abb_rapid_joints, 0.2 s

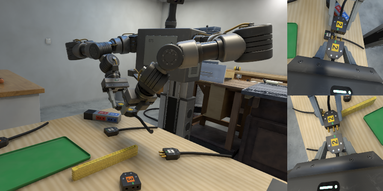R joints 79 17 -86 114 -54 -22 -79, 463 75 132, 18 64 -75, 96 -26 1, 50. L joints 93 45 -106 104 -44 28 52, 486 156 131, -17 -65 -74, -97 26 -1, 49. Torso joints 733. Base. Camera 988 658 368, -73 -64 -24, -67 74 8
T_ROB_R: MoveAbsJ [79.5,17.0,-86.2,113.8,-53.8,-21.5,-79.3], vmax, fine, tool0;
T_ROB_R: g_MoveTo 49.6;
T_ROB_L: MoveAbsJ [93.3,44.8,-105.7,104.4,-44.2,27.8,51.7], vmax, fine, tool0;
T_ROB_L: g_MoveTo 49.3;
Set_torso [732.7];
Set_base [0.0,0.0,0.0];

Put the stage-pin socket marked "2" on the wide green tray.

T_ROB_R: MoveAbsJ [79.5,16.9,-86.2,113.8,-53.8,-21.6,-79.1], vmax, fine, tool0;
T_ROB_R: g_MoveTo 39.6;
T_ROB_L: MoveAbsJ [93.3,44.7,-105.6,104.7,-44.2,27.5,52.0], vmax, fine, tool0;
T_ROB_L: g_MoveTo 39.2;
